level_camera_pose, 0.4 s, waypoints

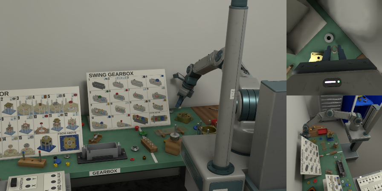R 218 796 1923, -32 94 15, 43 0 90, 22. Base. Camera 846, 1 36 93, 100 -2 0
R554699731468594515543500590022 B500500500

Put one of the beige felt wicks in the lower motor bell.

R565686693469595504515500599021
